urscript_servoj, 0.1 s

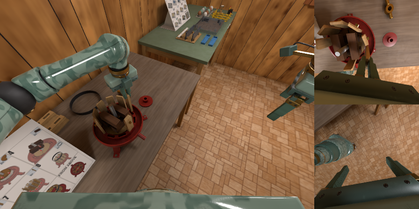R joints 103 80 -88 122 -124 119 138, 365 -371 323, 1 1 -100, 70 -71 0, 110. L joints 73 29 -69 95 115 -126 -33, 487 138 221, 1 1 -100, 67 -74 0, 9. Torso joints 381. Base. Camera 126 1 630, 60 1 -80, 1 -100 0
servoj([1.7923, 1.3992, -1.5426, 2.1353, -2.1686, 2.0723, 2.4013]) # right
rq_move(0) # right
servoj([1.2796, 0.5098, -1.2110, 1.6571, 2.0121, -2.1974, -0.5724]) # left
rq_move(235) # left
set_torso([0.381])
set_base([0.000, 0.000, 0.0000])

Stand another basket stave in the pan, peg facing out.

servoj([1.2353, 0.5048, -1.2039, 1.6469, 1.9518, -2.1677, -0.6041]) # left
rq_move(255) # left
